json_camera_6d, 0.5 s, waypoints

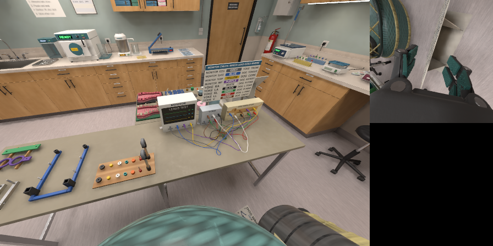R 644 765 887, -48 75 46, 82 18 55, 70. Base. Head -16 42. Camera 1516, -1 -74 -67
{"arm": {"position": [0.644, 0.765, 0.887], "rotation": [-0.325, -0.633, 0.702, 0.818, 0.185, 0.545], "gripper": 0.070}, "base": [0.000, 0.000, 0.000], "head": [-0.280, 0.732]}

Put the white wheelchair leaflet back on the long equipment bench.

{"arm": {"position": [0.643, 0.776, 0.896], "rotation": [-0.331, -0.631, 0.702, 0.822, 0.173, 0.543], "gripper": 0.070}, "base": [0.000, 0.000, 0.000], "head": [-0.278, 0.731]}
